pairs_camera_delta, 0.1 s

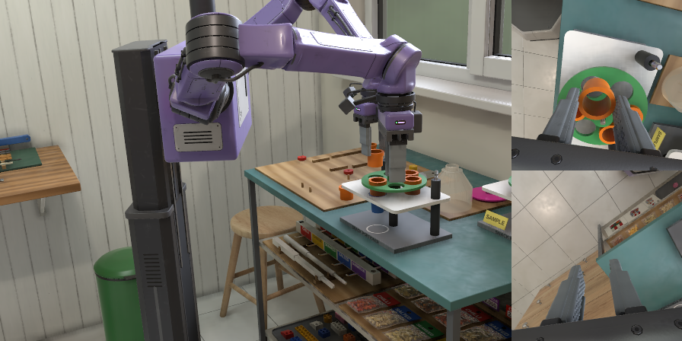R 263 4 1167, 6 95 29, 3 -30 95, 32. L 298 -55 1544, 6 95 31, 91 -18 38, 42. Base. Camera 634, -7 -95 -30

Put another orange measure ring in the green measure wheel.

R: position x=+0 y=+0 z=+1 | L: position x=+2 y=+21 z=-3 rotation rx=-0.6 ry=+0.6 rz=+0.1 grip=-10
